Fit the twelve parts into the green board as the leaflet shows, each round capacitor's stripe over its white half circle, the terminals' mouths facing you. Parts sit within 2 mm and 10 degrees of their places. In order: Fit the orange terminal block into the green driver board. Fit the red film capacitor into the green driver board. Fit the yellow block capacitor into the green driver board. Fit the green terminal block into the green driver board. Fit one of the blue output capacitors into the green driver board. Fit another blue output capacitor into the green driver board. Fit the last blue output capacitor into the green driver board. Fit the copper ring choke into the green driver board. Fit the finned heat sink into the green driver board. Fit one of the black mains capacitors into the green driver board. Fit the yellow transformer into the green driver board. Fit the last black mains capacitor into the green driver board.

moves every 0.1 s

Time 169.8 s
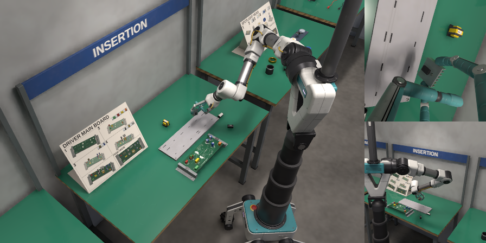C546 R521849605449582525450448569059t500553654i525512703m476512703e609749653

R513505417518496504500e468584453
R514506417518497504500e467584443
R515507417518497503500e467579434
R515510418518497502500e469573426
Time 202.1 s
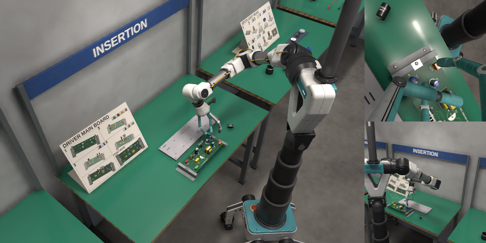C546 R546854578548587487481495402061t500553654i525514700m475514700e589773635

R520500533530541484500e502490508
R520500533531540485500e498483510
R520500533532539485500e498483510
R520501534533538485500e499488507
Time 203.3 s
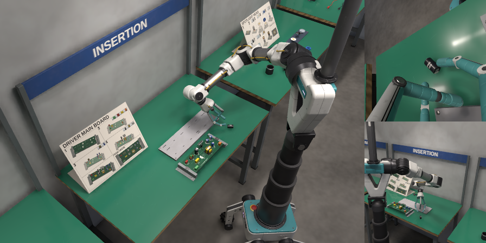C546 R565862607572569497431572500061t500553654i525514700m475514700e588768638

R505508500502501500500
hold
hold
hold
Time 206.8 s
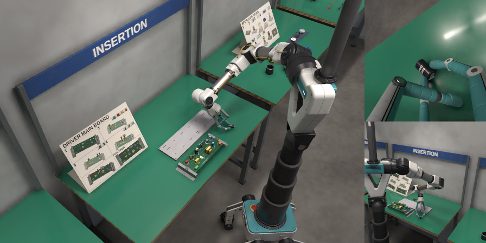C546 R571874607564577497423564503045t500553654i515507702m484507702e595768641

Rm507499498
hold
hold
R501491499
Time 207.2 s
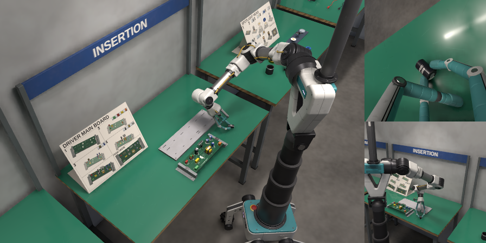C546 R571874607564577497423564503045t500553654i515507702m485507702e595768641

R500481498499499500500
R496466494494496501500
R492455487488492502500
R484453477478486504500
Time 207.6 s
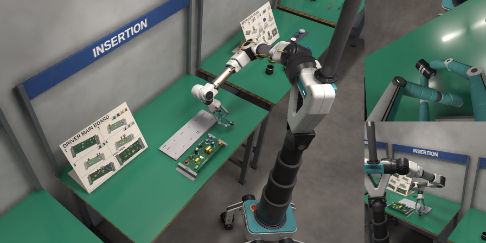C546 R569864605563577495422563495045t500553654i515507702m485507702e596764644

R478458469469480507500
R473469463463476509500
R471479461461474511500
R471487459461473514500
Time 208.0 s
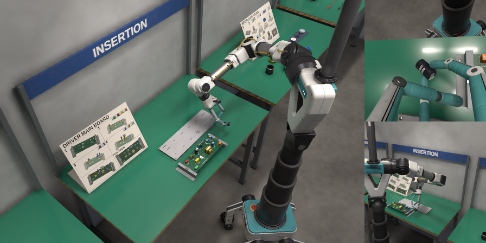C546 R560854593558579480424545453045t500553654i515507702m485507702e595761645

R470493459462473516500
R470496459463473518500
R470498459463473520500
R471499459464473522500
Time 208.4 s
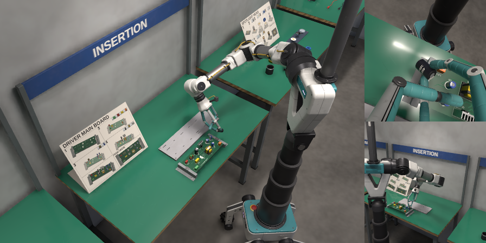C546 R550853579551578464438505422045t500553654i515507702m485507702e592765642

R471500459465473524500
R471499459466473526500
R471499459467474527500
R471500459469474529500
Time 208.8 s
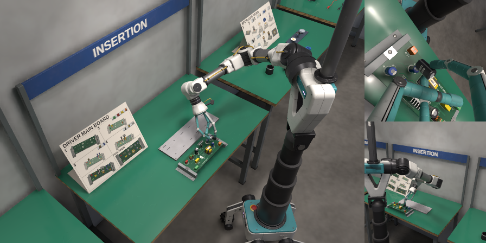C546 R540853565542575449468460414045t500553654i515507702m485507702e590770637

R471501459470475530500e494515485
R472502459471476532500
R472503460473477532500
R477512467478482528500
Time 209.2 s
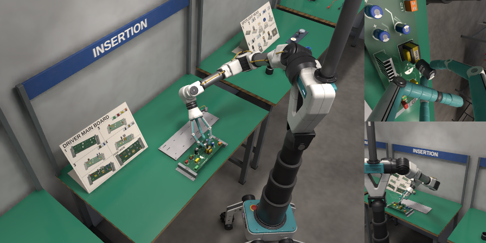C546 R530854552533570437508431428045t500553654i515507702m485507702e588775632

R483520475484487522500
R491524485490492514500
R497523492
R500516497
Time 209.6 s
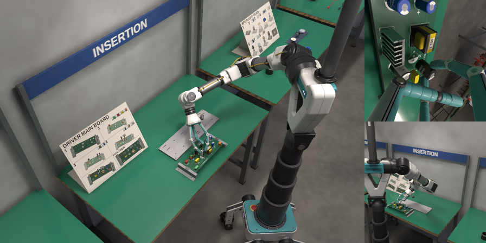C546 R526861547529567432526426438045t500553654i515507702m485507702e587781627

R501508498500500501500
hold
R501500500
hold
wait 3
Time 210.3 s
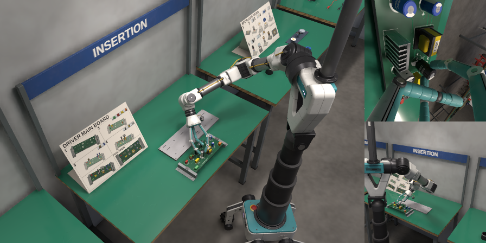C546 R526863547528567432526426438045t500553654i515507702m485507702e587782626

R501499499
R501501499500500499500
R501502499
R501502498
R501502498
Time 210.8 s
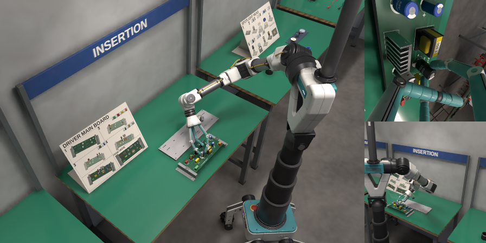C546 R526864547529567432525426438045t500553654i515507702m485507702e587782625

R501502499
hold
hold
hold
R501499499
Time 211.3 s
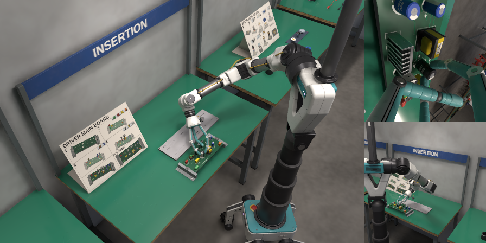C546 R526864547529567432525426438045t500553654i515507702m485507702e586783625

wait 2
R501500499
R501502499
R501503499
hold
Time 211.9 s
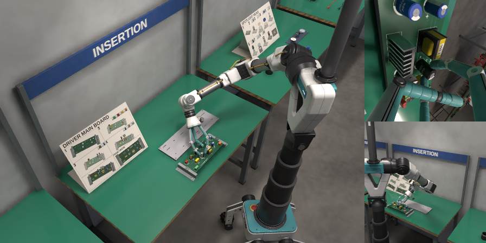C546 R526865547529567432525426438045t500553654i515507702m485507702e586783625

R501501499
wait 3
Ri506503500m496502500
Rm495503500
Rm494503500
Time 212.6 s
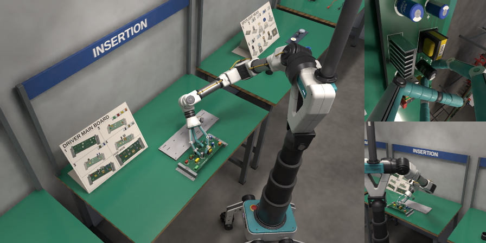C546 R526866547529567432525426438050t500553654i519509702m482509702e586783624

Ri502502499m498502499
Ri499501499m501500499
Ri499501499m502500499
Ri499500499m501500499
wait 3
R499490502
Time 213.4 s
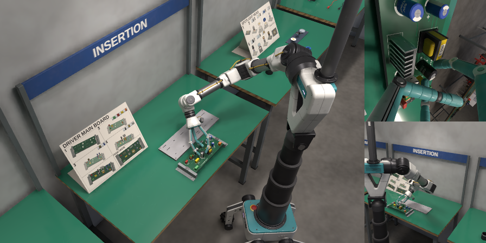C546 R526866547529567432525426438052t500553654i519511700m481510700e586783624

R498480506
R497468507
R498462506
R500464503
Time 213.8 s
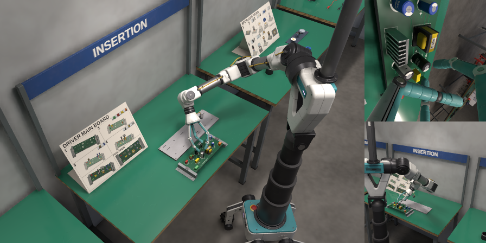C546 R525858549529567432525426438052t500553654i519511700m481510700e587780628

R501470501
R502481500
R501490499
hold
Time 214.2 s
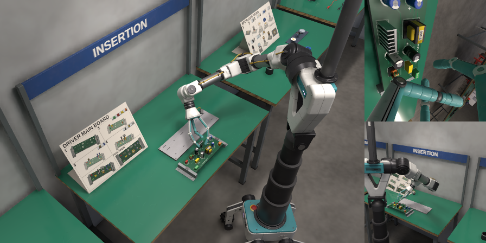C546 R525851549529567432525426438052t500553654i519511700m481510700e587777630

hold
hold
R505493500t500472527i493496500m507497500
R510486500t500434544i498499500m502500500
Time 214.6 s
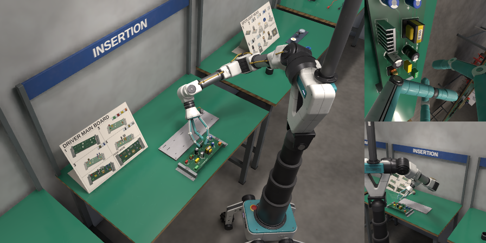C546 R525850549529567432525426438036t500537673i516509700m484509700e587777630

R517476502t500435535i504503500m496503500
R524466502t500453516i512507500m488507500e515479524
R529458503t500469504i514509500m485508500e519473529
R532454503t500475502i515509500m485508500e520469530
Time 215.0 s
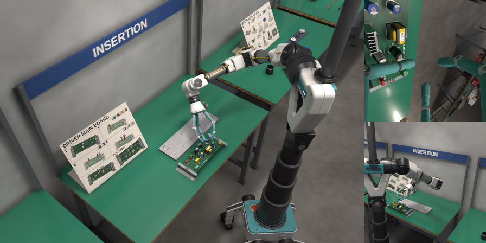C546 R531842550529567432525426438046t500474699i526515700m474516700e592772637

R531456503t500478500i515509499m485508499
R529461503t500482500i515509500m485509500
R522468502t500483500i515509500m485509500
R517477501t500484500i515508500m485509500
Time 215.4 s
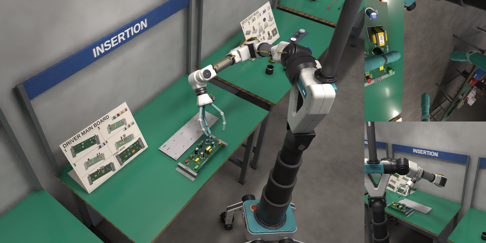C546 R540828552528567432525426438099t500443700i548528700m452528700e598762645

R510486500t500484500i515508500m485509500
R506492500t500483500i515508500m485509500
Rt500483500i515509500m485509500
R502498499t500483499i515509499m485508499
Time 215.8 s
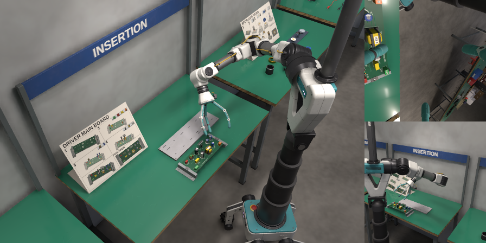C546 R542826552529567432525426438145t500421700i568539700m432540700e599760647

Rt500484499i515509499m485508499
Rt500486500i513507500m487507500
Rm492505500
hold
